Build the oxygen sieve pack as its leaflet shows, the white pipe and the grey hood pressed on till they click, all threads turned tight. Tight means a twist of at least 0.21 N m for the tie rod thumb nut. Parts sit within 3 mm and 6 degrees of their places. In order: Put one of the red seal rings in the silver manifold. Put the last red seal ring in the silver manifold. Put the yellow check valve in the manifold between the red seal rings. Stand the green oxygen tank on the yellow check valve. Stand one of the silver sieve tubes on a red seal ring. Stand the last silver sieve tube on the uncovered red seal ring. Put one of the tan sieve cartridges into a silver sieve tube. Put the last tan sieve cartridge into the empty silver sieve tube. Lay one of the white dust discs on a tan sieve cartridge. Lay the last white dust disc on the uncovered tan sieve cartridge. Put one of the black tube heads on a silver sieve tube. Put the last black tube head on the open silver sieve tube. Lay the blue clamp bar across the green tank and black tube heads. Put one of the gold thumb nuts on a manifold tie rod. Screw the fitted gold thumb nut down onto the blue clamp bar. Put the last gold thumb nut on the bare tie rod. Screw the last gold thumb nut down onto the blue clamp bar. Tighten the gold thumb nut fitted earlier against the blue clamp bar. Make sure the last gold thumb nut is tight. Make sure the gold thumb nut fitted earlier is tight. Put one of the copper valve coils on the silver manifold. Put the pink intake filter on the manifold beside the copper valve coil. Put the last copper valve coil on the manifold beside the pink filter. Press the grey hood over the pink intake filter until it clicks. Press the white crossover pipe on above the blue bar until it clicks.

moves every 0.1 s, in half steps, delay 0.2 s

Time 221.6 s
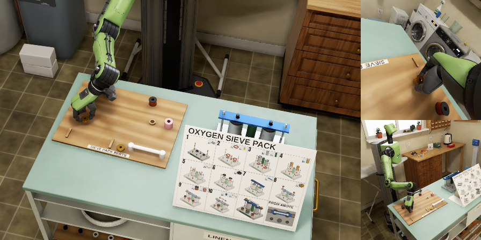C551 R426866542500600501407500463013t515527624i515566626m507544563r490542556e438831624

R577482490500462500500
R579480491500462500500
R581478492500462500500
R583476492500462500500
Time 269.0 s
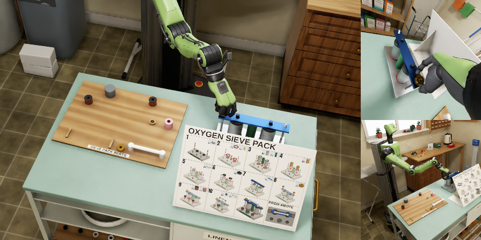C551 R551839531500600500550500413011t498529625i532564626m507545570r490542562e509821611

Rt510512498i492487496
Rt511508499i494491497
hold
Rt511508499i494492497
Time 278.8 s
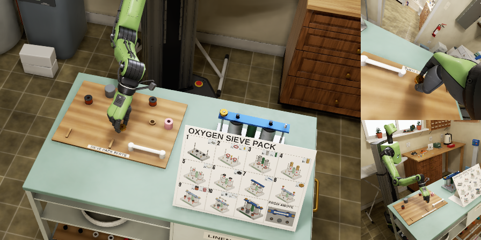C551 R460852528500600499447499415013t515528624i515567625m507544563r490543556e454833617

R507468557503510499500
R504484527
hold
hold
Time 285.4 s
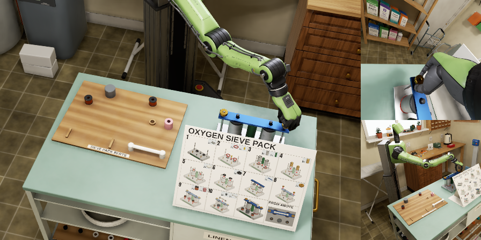C551 R605839518500600500563500423018t514524624i516570625m507544566r490542558e544810590

Rt486508500i514493500
Rt494509500i506492500m500500502r500500501
Rt503511500i498490499r500500501
Rt509512499i493488497
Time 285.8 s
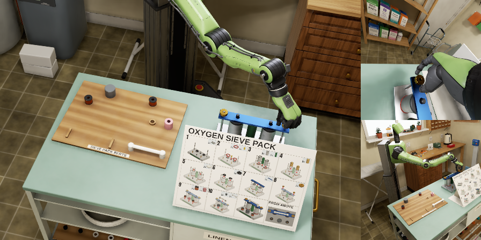C551 R605838518500600500563500423009t498530624i532563625m507544568r490542560e544810590

Rt511508500i493490497r500500501
Rt511507500
Rt511507499i494491497m500500501
Rt511508498i494491496
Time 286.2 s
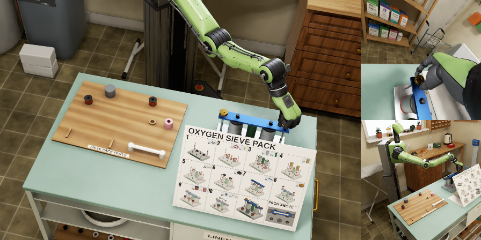C551 R605838518500600500563500423005t502532625i529561625m507544569r490542561e544810590

Rt511509497i493491496
R500500500t512510497i493490496r500500501
Rt512511497i494490496
Rt512512496i495489496
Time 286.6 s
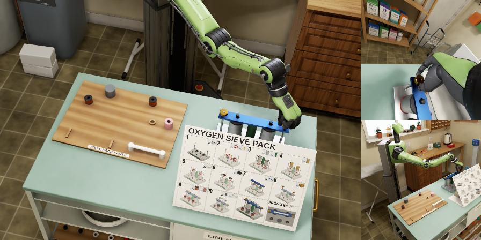C551 R605838518500600500563500423011t507529625i523564626m507544570r490542562e545810590

Ri496488496
Rt504500500i496501500
Rt502498500i498503500
Rt501496500i500505500
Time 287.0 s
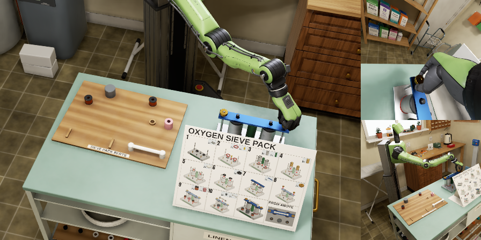C551 R605839518500600500563500423014t515526625i515566625m507544570r490542562e544810590

Rt499497500i502504500
Rt492499500i508501500
Rt486504500i513496500
Rt484508500i514493500
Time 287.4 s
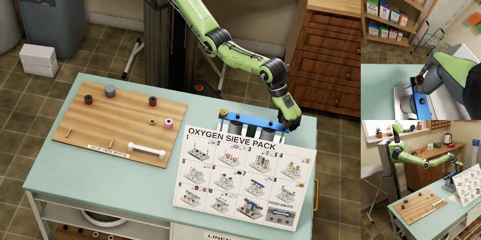C551 R605838518500600500563500423020t512523625i518570625m507544570r490542562e544810590

Rt490509500i509492500
Rt500510499i501491499
Rt508512499i495489498
Rt510512498i493488496
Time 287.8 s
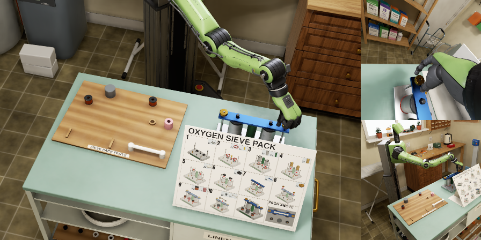C551 R605838518500600500563500423006t498532625i532561625m507544570r490542562e545810590

Rt511508500i494491497
Rt511507500i494491497
Rt512507499i494491497
Rt512508498i493491496
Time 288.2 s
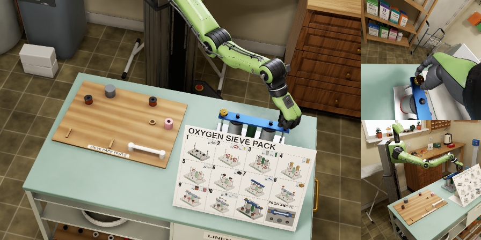C551 R605838518500600500563500423005t501533625i528561626m507544570r490542562e544810590

Rt513509497i493491496
Rt513510497i493490496
Rt512512496i494489496
Rt511513496
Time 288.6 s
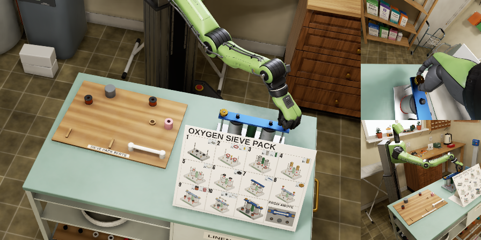C551 R605838518500600500563500423011t508528625i521565626m507544570r490542562e544810590

Rt509514496i498488496
Rt503499500i498502500
Rt502496500i499505500
Rt500496500
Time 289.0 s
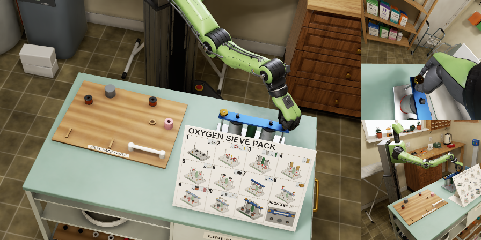C551 R605839518500600500563500423014t515526625i515566625m507544570r490542562e544810590

Rt495498500i505502500
Rt488502500i511498500
Rt485506500i515494500
Rt487508500i512493500
